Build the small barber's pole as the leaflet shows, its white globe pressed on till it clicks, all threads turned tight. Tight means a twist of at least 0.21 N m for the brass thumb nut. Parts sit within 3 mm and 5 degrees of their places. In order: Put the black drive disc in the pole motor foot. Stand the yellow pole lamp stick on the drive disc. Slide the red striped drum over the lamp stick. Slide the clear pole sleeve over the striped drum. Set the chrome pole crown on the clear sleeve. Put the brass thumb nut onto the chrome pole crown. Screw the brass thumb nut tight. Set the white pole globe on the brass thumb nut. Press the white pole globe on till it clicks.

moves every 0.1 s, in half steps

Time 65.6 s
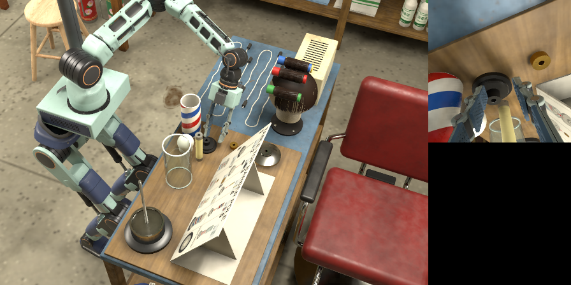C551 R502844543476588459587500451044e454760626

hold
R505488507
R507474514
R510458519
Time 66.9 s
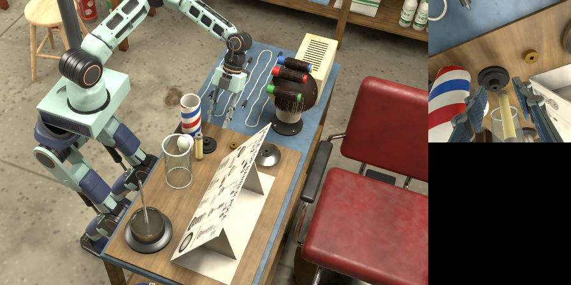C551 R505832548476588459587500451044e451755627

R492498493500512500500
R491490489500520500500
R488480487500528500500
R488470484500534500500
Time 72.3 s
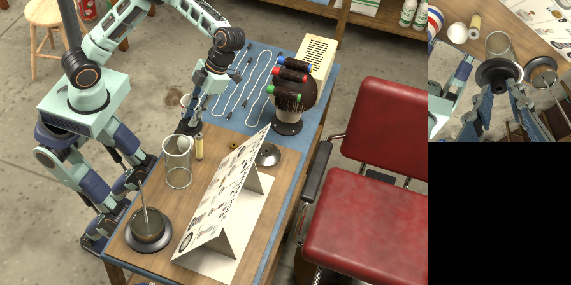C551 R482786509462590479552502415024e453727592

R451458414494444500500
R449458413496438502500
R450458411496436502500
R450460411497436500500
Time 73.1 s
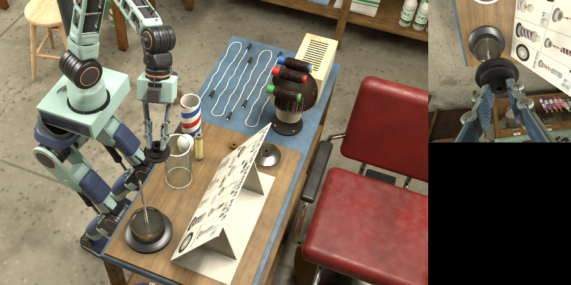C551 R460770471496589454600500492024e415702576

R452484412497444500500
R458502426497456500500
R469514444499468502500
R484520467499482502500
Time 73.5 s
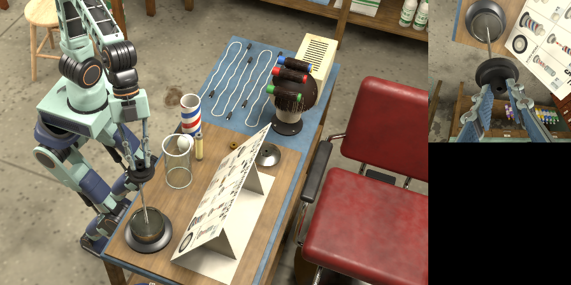C551 R452769456511589455597500525024e398699562

R493520483
R498512496
R500502500
hold
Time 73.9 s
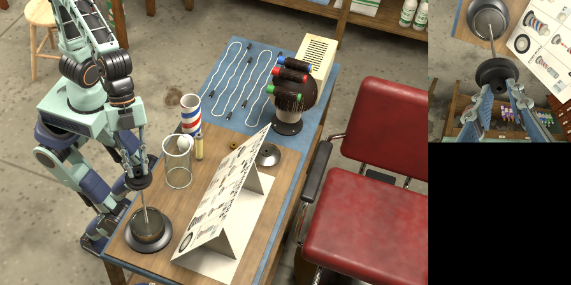C551 R450772452513588455595501530024e396699559

hold
R500500500
R500504500
R502508501
R502510501
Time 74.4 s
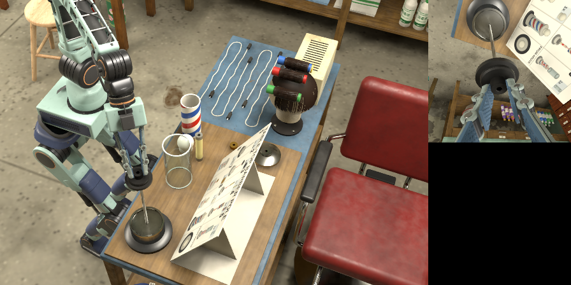C551 R450773453513588455596501530024e396699559

R502510501
R500510500
R500510500
R498510499
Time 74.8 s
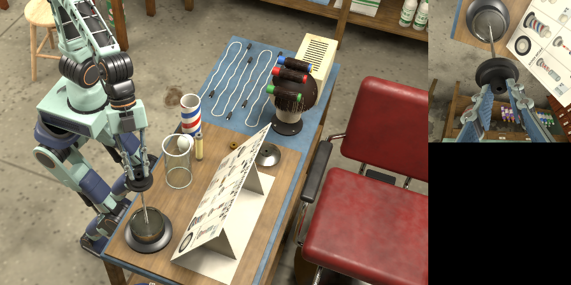C551 R450776453513589455596501530024e396700558

R500508500
R500506500
hold
hold
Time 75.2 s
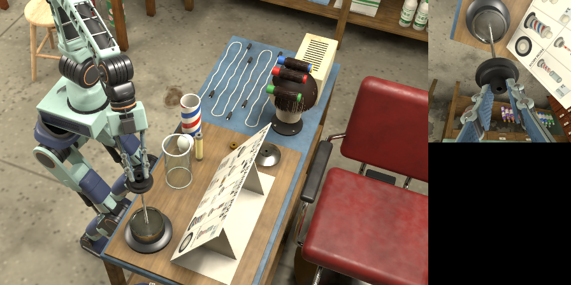C551 R450777453513588455596501530024e395700557

hold
R500512500
R500528500
R500550500
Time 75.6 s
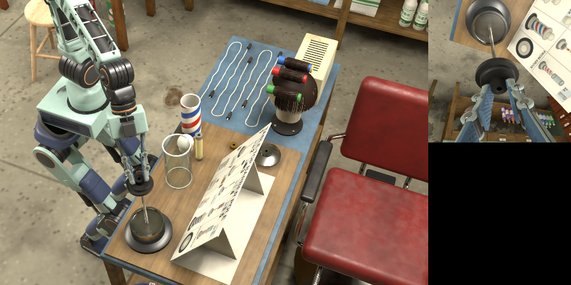C551 R450781453513588455596501530024e394700556

R500566500
R498578499
R500580500e479510455
R500582500e483512450
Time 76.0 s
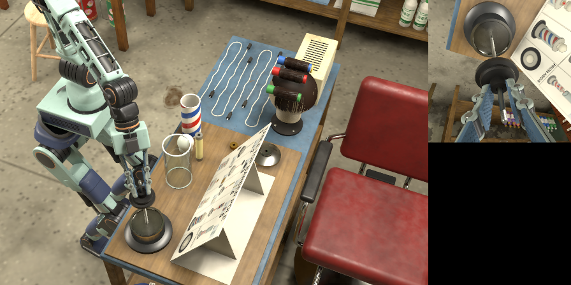C551 R450796453513588455595501530024e390701548

R498582499e490512451
R500582500e497514452
R500582500e504516453
R500580500e510516453
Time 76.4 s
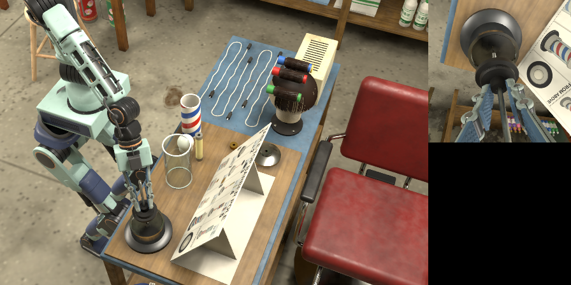C551 R450817453513588455595501530024e390704537

R500576500e514516454
R499562502e516514464
R499546502e514512475
R499530502e510510482
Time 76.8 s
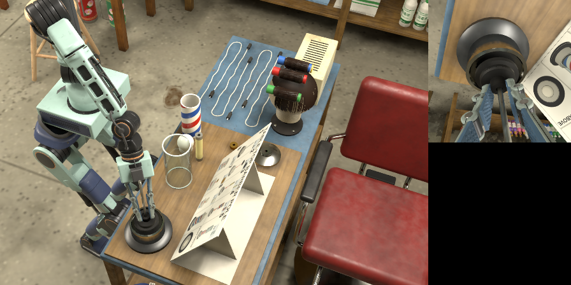C551 R450829453514588456595500530024e393707529

R500520500e508506488
Re504502493
R500504500499500502500
hold
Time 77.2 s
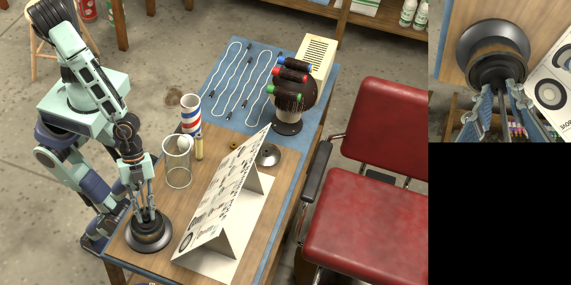C551 R450830453514588455595501530024e394708527

hold
R500500500500500500500
hold
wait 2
R500500500500500500520
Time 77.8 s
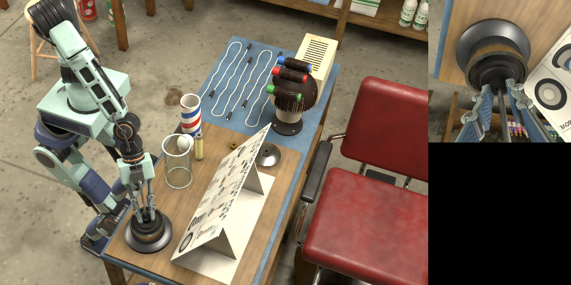C551 R451830453514588455595501530024e394708528

hold
hold
hold
hold
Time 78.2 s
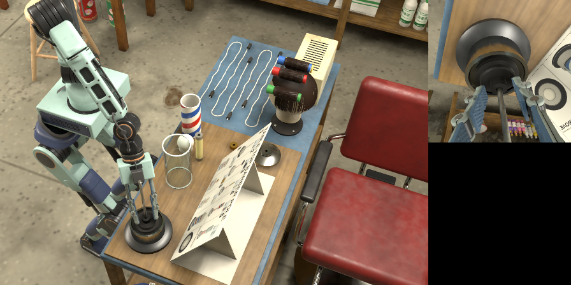C551 R451830453514588455595501530044e394708528

R499492504
R497478513500502500500
R493456529
R493438542503502500500
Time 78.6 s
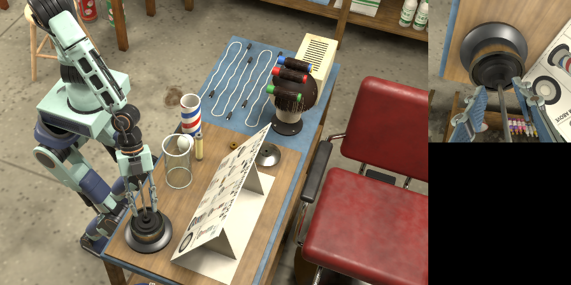C551 R450825456513588454596501529044e393705534

R495454533504502501500
R501484514e513490530
Re524496518
R503500500500500500500
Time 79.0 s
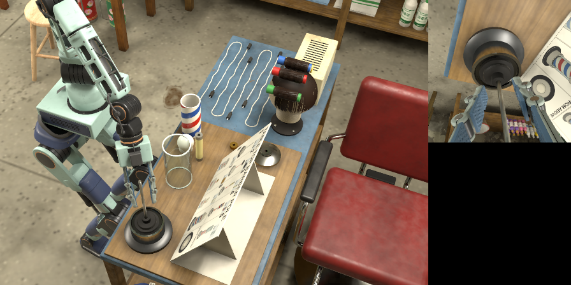C551 R449820460512589456596501528044e395702543

Re516496512
Re521496516
hold
Re515498510
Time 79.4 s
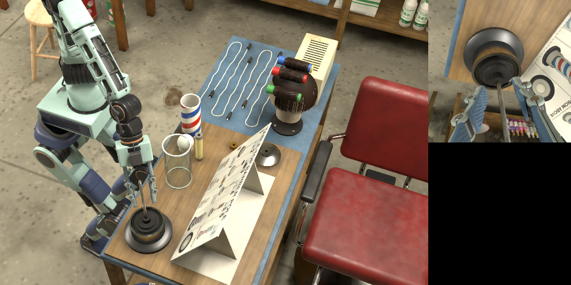C551 R449820460512589456596501528044e398702545

hold
Re515498510
hold
R502498501e514500512
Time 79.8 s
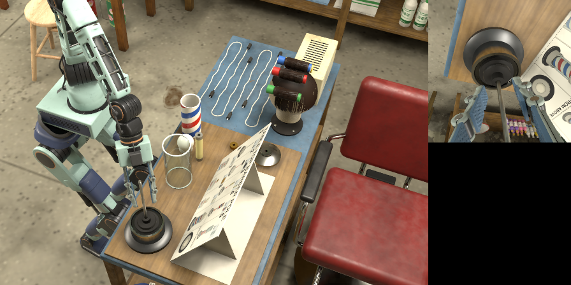C551 R449820460512589456596501528044e401702547

Re515500510
hold
Re513500506
hold
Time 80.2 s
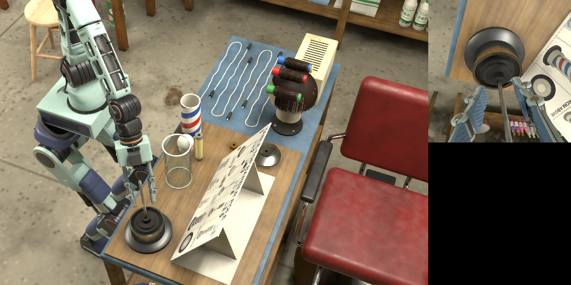C551 R449819460512589456596501528044e404701549

Re515500510
R500496503500500500516
R504468525500502500500
R502438549502506501500
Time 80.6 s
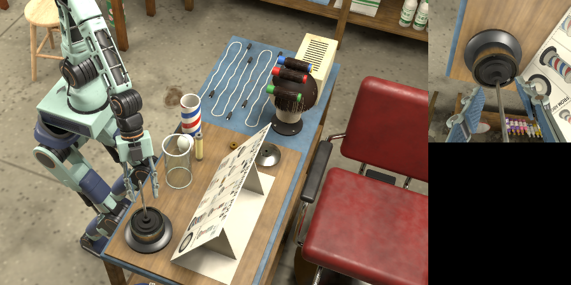C551 R449817463512589456596501527053e404701553

R510424567502508501500
R519426570502508501500
R529432570504510501500
R536438574504512501500
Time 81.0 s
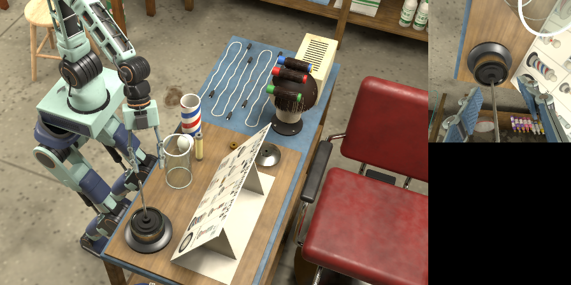C551 R453801477509589456598501521060e392699565

R546448578504514501500
R552458580504514501500e492500503
R558474583506514500500
R562486584506514500500
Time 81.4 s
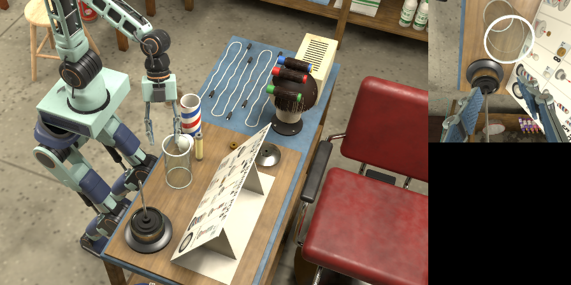C551 R465791497503591458600501509060e390699567

R563500582507514501500
R565514581507514501500
R562528578506512500500
R557538577504510498500
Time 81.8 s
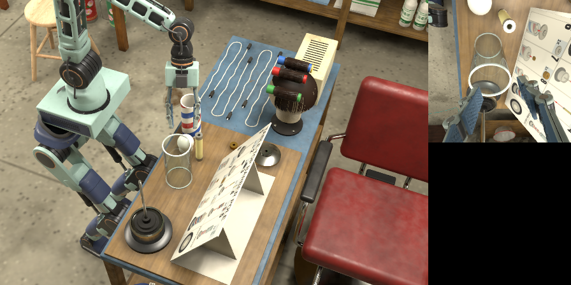C551 R479795514499592461600501499060e399699565

R553550573504510498500
R545560567503508500500
R533566553503504500500
R521564537503502500500
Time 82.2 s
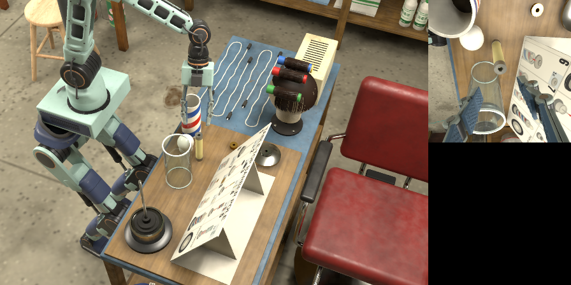C551 R487806526497593462600501494060e412701563

R510548519
R503532508501500498500
R500516503
hold
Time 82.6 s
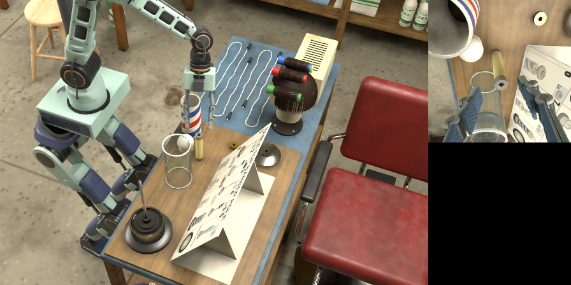C551 R489814529497593463600501494060e417702562

hold
hold
hold
R500508497
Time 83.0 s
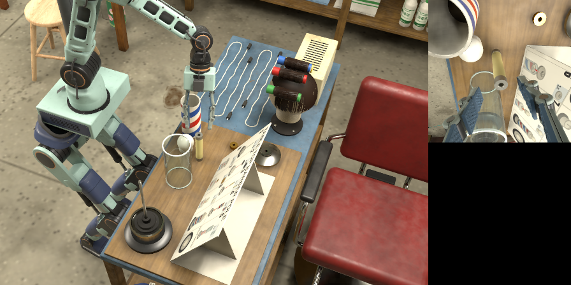C551 R489814529497593463600501494060e417702562

R501518493
R501532487
R499542483
R498540485
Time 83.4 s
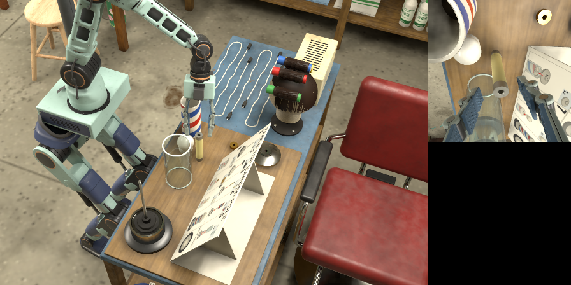C551 R489822526497593463600501494060e420704561

R501530487
R499522492
R500516494
R500508497
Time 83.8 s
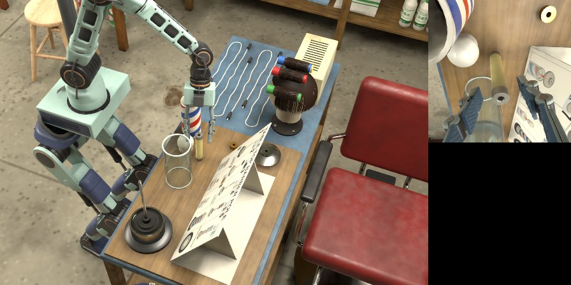C551 R489826525497593463600501494060e423705559

hold
hold
R500500500500498500460
R500500500500498500460
R500500500500500500460
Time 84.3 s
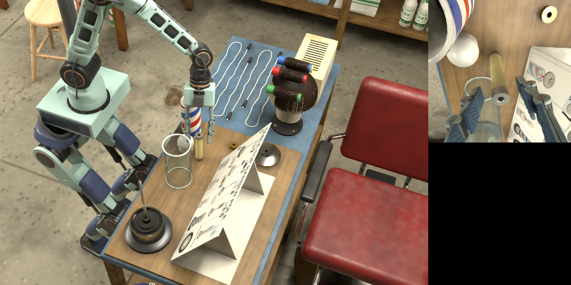C551 R489826525497593463600501495051e424705559

hold
hold
hold
hold
hold
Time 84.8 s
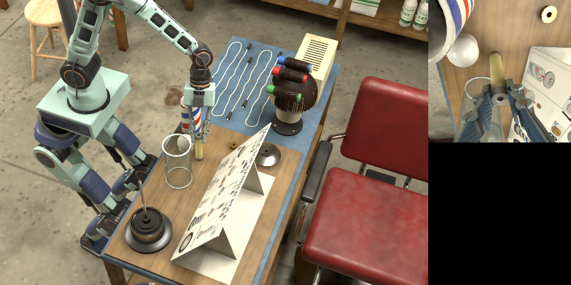C551 R489826525497593463600501494022e424705559

R500486500
R500470500
R498444499
R501420498
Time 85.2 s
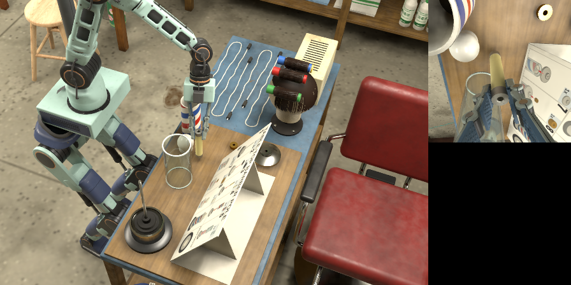C551 R489819524497593463600501494022e419703560

R501406496
R501402493
R503400484
R504402477499498502500
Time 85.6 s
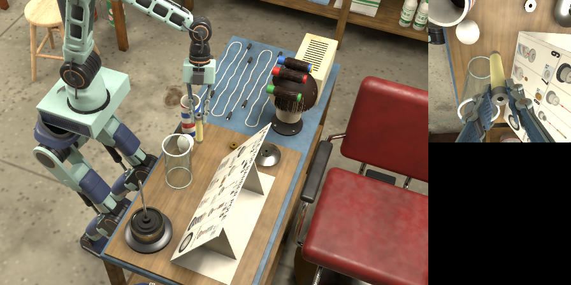C551 R489798523497593463600501494022e410701562

R505404467
R506408457500496500500
R504416447500494500500
R499422438498494499500
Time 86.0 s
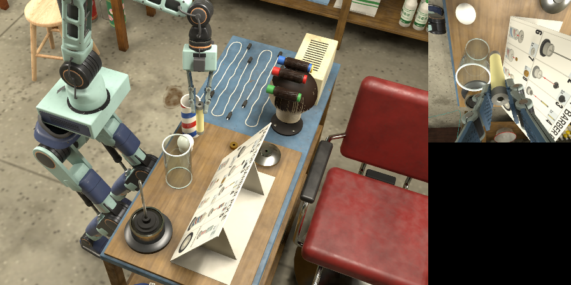C551 R490780515498593464600501497022e407700562

R491428428498492499500
R482438423499490502500
R472446417499490502500
R465452419498488499500
